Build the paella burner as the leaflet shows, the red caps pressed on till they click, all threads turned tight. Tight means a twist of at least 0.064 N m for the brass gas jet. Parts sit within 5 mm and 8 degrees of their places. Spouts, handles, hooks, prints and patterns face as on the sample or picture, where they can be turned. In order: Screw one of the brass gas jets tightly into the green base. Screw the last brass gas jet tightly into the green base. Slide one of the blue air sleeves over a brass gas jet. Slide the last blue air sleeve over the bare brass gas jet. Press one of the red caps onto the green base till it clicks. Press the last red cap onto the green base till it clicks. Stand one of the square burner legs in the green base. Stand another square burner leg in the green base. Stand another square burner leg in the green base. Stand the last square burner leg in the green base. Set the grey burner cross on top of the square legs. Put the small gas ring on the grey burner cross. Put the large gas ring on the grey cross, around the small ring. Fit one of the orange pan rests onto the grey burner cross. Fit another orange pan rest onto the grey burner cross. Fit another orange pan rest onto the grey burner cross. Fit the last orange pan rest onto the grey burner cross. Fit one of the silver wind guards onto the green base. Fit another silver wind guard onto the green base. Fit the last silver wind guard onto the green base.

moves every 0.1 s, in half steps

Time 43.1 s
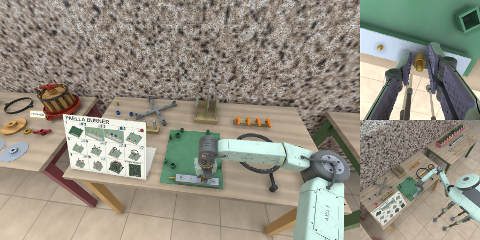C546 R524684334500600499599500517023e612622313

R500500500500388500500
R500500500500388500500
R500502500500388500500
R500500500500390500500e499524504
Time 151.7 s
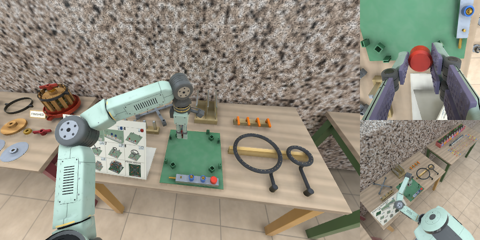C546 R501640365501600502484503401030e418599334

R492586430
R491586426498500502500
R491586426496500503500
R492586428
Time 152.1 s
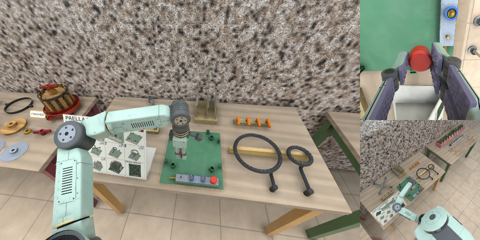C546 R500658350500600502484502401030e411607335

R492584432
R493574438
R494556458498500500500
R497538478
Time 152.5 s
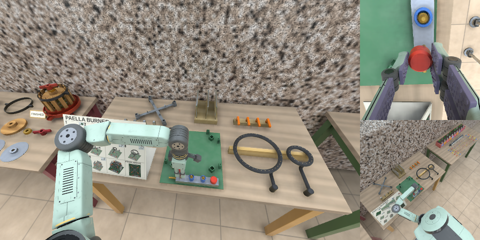C546 R498674337500600501484501401030e408612336

R499520492
hold
hold
R500510502498500500500
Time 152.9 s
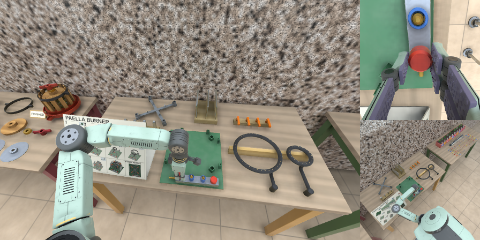C546 R498677336500600500484500401030e408613337

R500524502
R500530502
R500526500
R500524500
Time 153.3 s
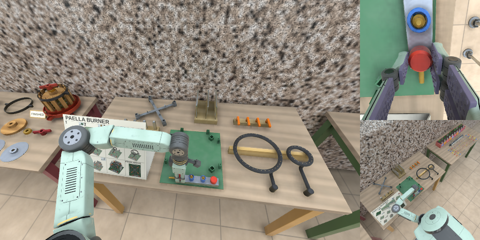C546 R498682337500600499484499401030e408615337

R500522500
R500518500
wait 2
R500512500
R500506500
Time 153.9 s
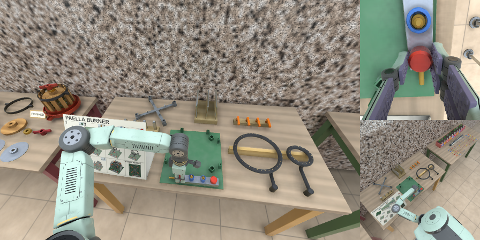C546 R498683337500600500484500401030e408616338

R500500500
R500494500
R502492500
hold
hold
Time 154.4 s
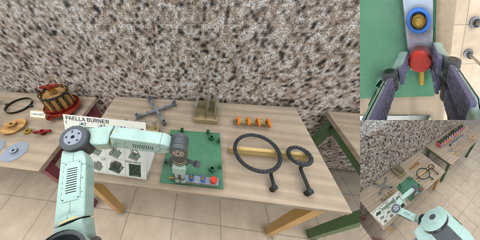C546 R498683337500600500484500401030e408616337

R500492500498500500510
hold
hold
R500502500500500500500
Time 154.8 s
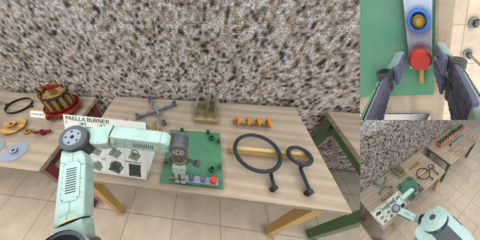C546 R498682337500600499484499401040e408615337

R500494500
R500480500
R500458500
R500432500
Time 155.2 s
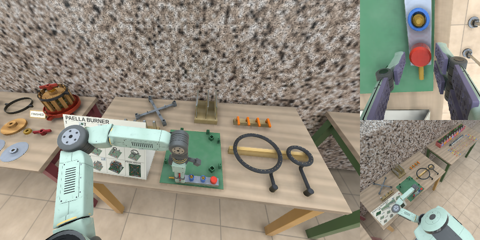C546 R498678337500600500484500401040e408613337

R500418500
R500418500
R500434500500500500494
R500456500
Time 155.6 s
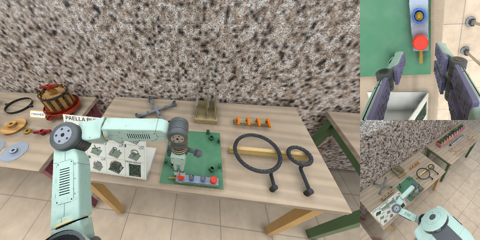C546 R498661336500600500484500401039e408606334

R500476500
hold
hold
hold
hold
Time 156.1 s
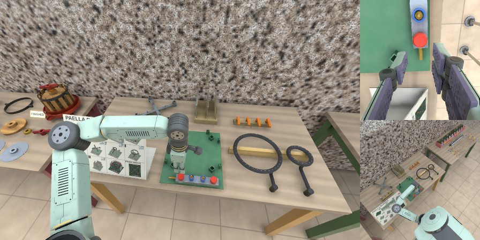C546 R498658336500600500484500401034e408605334

R500500500
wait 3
R507498495498502498500
R518494485495506493500
R531490475492510489500e507504505
R542486466488512484500e513502504
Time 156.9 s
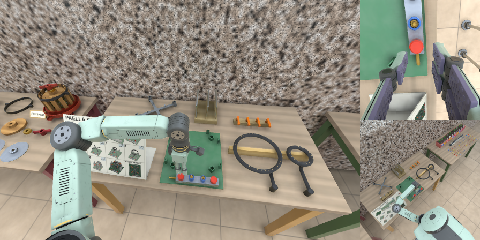C546 R502657334505600496480497402034e409606334

R554480454483516480500e515504506
R564470440480520475500e517504506
R575458429479524469500e521504507
R581448418475526463500e523506509
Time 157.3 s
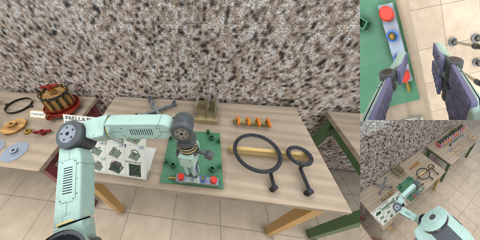C546 R513652324517597484468490406034e413606336

R587432405470528458500e528508510
R586416397469528454500e530510510
R587394387466528448500e536514511
R581376385462528445500e536510509
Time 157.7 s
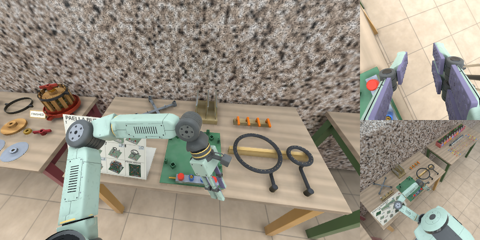C546 R533633300542579456443485419034e420607338

R576352382457528441500e540512510
R566330383455524438500e544516510
R552314396450520436500e546518510
R539294407446514435500e548520509
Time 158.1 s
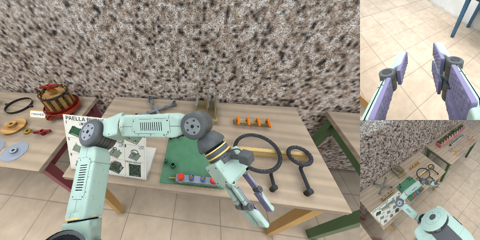C546 R547599276557538427424492436034e430609339

R527286432443508438500e551520507
R514284456439504442500e555520504
R506286483436498447500e559522504
R501290510433490455500e563522501
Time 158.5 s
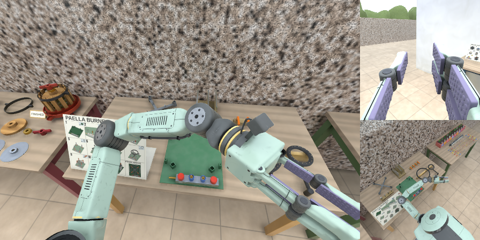C546 R551559265559488421420498440034e441611340

R503310536431486467500e566526499
R509340559430482480500e568528496
R519370574432480492500e570528494
R529404579436482507500e573528490
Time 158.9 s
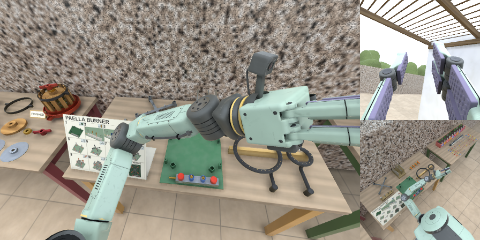C546 R552522274560442445425484436034e454614338

R543442573442486520500e575528485
R551474559452490533500e580524478
R549496533462498542500e585524472
R538510501472512546500e586518465
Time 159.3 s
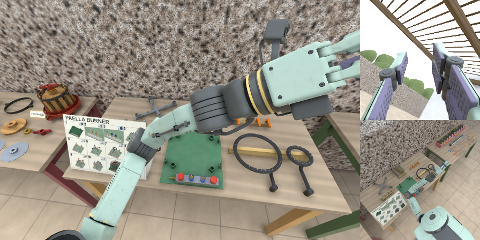C546 R562511288577441475439444444034e469618334

R517508465482526545500e590512455
R486492441493538535500e593504444
R452470430499548522500e592496434
R426454436501552508500e587490427
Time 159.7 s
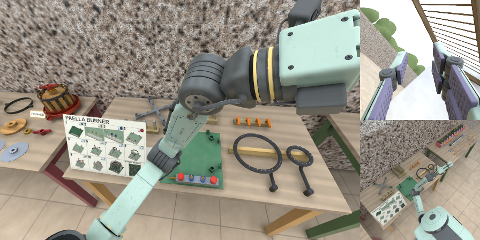C546 R562510279583459462445426461034e488619323

R414452448502556498500e576488424
R412460462503558492500e570488421
R410470477502560486500e563488420
R411482488501562480500e559492417
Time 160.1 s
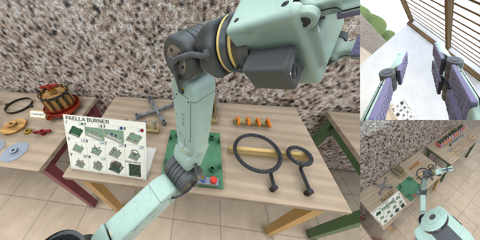C546 R541500269554458427431429489034e503616307

R417494500501562476500e551492416
R423506509498562470500e548492410
R434516518495558466500e540494413
R443528526493558463500e534494414
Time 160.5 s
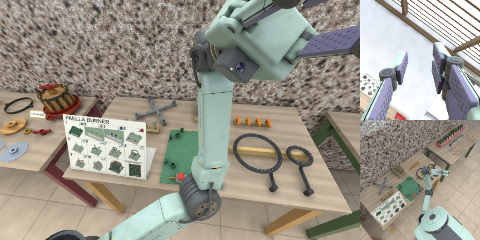C546 R525502270508451413420445524034e513615289

R454538533488556461500e529494417
R467548535484552460500e525496418
R481552535482546462500e517496423
R491558534478544463500e514496427
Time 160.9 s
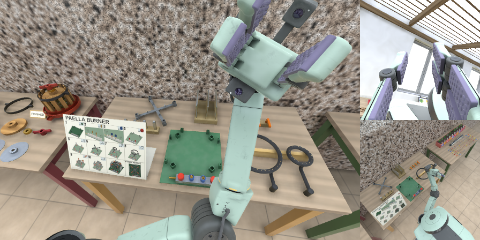C546 R517510277466446423422469555034e519615271

R500562530477540463500e508496430
R510566525473538466500e506496432
R515562518473532469500e504496441
R520566513472530472500e502498443
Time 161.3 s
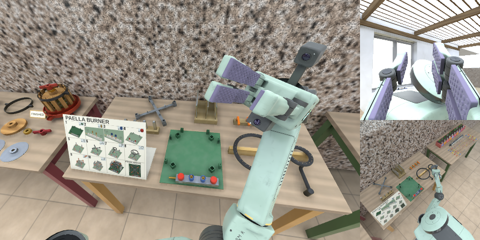C546 R519525283431448450440504580034e520615257

R522562509472526476500e501498449
R523558503475522479500e500500458
R520550499477518481500e497498464
R520546497480516485500e495498466
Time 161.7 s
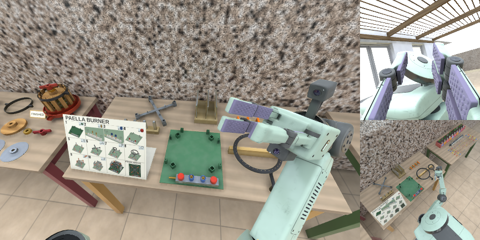C546 R523538284416452473456529585034e520615247

R518536495482512488500e496498474
R514528496487510492500e497498480
R510520497491506493500
R506512497493504497500
